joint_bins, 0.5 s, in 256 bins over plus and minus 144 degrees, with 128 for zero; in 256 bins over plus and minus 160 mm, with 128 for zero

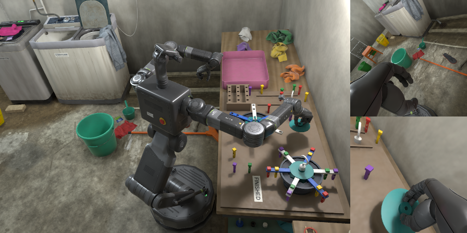R joints 109 92 -107 86 75 -55 24, 431 -638 141, 0 0 -100, 90 -43 0, 23, tips 15 26 124, 25 64 126, 6 64 125, -9 40 58, -21 40 53. L joints 106 7 -105 79 95 -116 163, 475 72 166, 0 1 -100, 8 -100 -1, 33, tips 15 -23 124, 24 -71 125, 6 -71 125, -10 -40 66, -21 -39 60. Torso joints 283. Base. Camera -872 -996 1352, 52 55 -66, 65 -75 -12

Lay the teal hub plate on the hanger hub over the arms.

137 136 129 147 131 118 121 21 128 129 128 128 127 127 128 128 128 127 129 127 128 129 127 128 128 128 128 128 128 128 87 128 128 128 128 128 128 128 128 128 128 128 128 128 128 128 128 128 128 128
